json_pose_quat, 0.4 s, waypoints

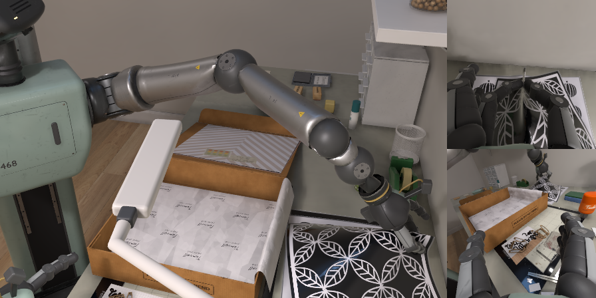R 556 -15 125, -5 97 -22, 99 3 -10, 126, tips 0 -75 145, 23 74 147, 0 74 147, -23 74 147. L 756 625 79, 47 48 -74, 71 -70 -1, 0, tips 0 12 144, 23 -78 145, 0 -5 144, -23 -78 145. Camera 1146 -97 766, -72 44 -54, 52 85 1
{"right": {"position": [0.556, -0.015, 0.125], "rotation": [0.472, -0.568, -0.538, -0.406], "gripper": 0.126, "thumb": [0.000, -0.075, 0.145], "index": [0.023, 0.074, 0.147], "middle": [0.000, 0.074, 0.147], "ring": [-0.023, 0.074, 0.147]}, "left": {"position": [0.756, 0.625, 0.079], "rotation": [0.142, -0.861, -0.359, -0.331], "gripper": 0.000, "thumb": [0.000, 0.012, 0.144], "index": [0.023, -0.078, 0.145], "middle": [0.000, -0.005, 0.144], "ring": [-0.023, -0.078, 0.145]}}

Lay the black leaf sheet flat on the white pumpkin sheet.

{"right": {"rotation": [0.473, -0.567, -0.538, -0.406]}, "left": {"position": [0.767, 0.635, 0.037], "rotation": [0.140, -0.862, -0.361, -0.328], "thumb": [0.000, 0.002, 0.140], "index": [0.023, -0.081, 0.143], "middle": [0.000, 0.007, 0.138], "ring": [-0.023, -0.081, 0.143]}}
